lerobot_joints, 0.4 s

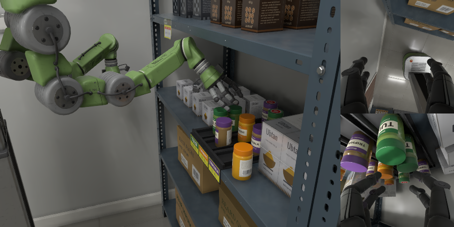R joints -11 5 63 42 -7 -106 1, 665 -245 131, 44 -57 -70, 80 61 0, 67, tips 19 -42 146, 18 42 147, -18 36 147, -18 -36 146. L joints 24 -31 83 60 59 -147 125, 415 347 37, 0 0 -100, 0 -100 0, 126, tips 18 74 147, 18 -74 147, -18 -74 147, -18 74 147. Torso joints 746. Base. Camera 8 -985 496, 44 81 -39, 87 -49 -4
{"right_j1.pos": -11.4, "right_j2.pos": 5.0, "right_j3.pos": 63.5, "right_j4.pos": 42.4, "right_j5.pos": -6.8, "right_j6.pos": -105.7, "right_j7.pos": 0.9, "right_grip.pos": 53, "right_thumb_x.pos": 18.8, "right_thumb_y.pos": -41.6, "right_thumb_z.pos": 146.3, "right_index_x.pos": 18.4, "right_index_y.pos": 41.8, "right_index_z.pos": 146.6, "right_middle_x.pos": -18.4, "right_middle_y.pos": 36.1, "right_middle_z.pos": 146.6, "right_ring_x.pos": -18.4, "right_ring_y.pos": -36.3, "right_ring_z.pos": 146.3, "left_j1.pos": 24.2, "left_j2.pos": -31.0, "left_j3.pos": 82.9, "left_j4.pos": 60.2, "left_j5.pos": 59.1, "left_j6.pos": -146.7, "left_j7.pos": 124.9, "left_grip.pos": 100, "left_thumb_x.pos": 18.4, "left_thumb_y.pos": 74.0, "left_thumb_z.pos": 146.6, "left_index_x.pos": 18.4, "left_index_y.pos": -74.1, "left_index_z.pos": 146.5, "left_middle_x.pos": -18.4, "left_middle_y.pos": -74.1, "left_middle_z.pos": 146.5, "left_ring_x.pos": -18.4, "left_ring_y.pos": 74.1, "left_ring_z.pos": 146.5, "t1.pos": 745.6, "forward.pos": 0.0, "left.pos": 0.0, "turn_left.pos": 0.0}

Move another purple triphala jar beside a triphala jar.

{"right_j1.pos": -10.5, "right_j2.pos": -10.7, "right_j3.pos": 72.4, "right_j4.pos": 52.7, "right_j5.pos": -7.8, "right_j6.pos": -114.9, "right_j7.pos": 8.6, "right_grip.pos": 49, "right_thumb_x.pos": 18.8, "right_thumb_y.pos": -38.9, "right_thumb_z.pos": 146.5, "right_index_x.pos": 18.4, "right_index_y.pos": 38.8, "right_index_z.pos": 146.6, "right_middle_x.pos": -18.4, "right_middle_y.pos": 38.5, "right_middle_z.pos": 146.5, "right_ring_x.pos": -18.4, "right_ring_y.pos": -38.6, "right_ring_z.pos": 146.4, "left_j1.pos": 24.1, "left_j2.pos": -30.8, "left_j3.pos": 82.8, "left_j4.pos": 60.1, "left_j5.pos": 59.0, "left_j6.pos": -146.6, "left_j7.pos": 124.9, "left_grip.pos": 100, "left_thumb_x.pos": 18.4, "left_thumb_y.pos": 74.0, "left_thumb_z.pos": 146.6, "left_index_x.pos": 18.4, "left_index_y.pos": -74.1, "left_index_z.pos": 146.5, "left_middle_x.pos": -18.4, "left_middle_y.pos": -74.1, "left_middle_z.pos": 146.5, "left_ring_x.pos": -18.4, "left_ring_y.pos": 74.1, "left_ring_z.pos": 146.5, "t1.pos": 745.6, "forward.pos": 0.1, "left.pos": 0.0, "turn_left.pos": 0.0}
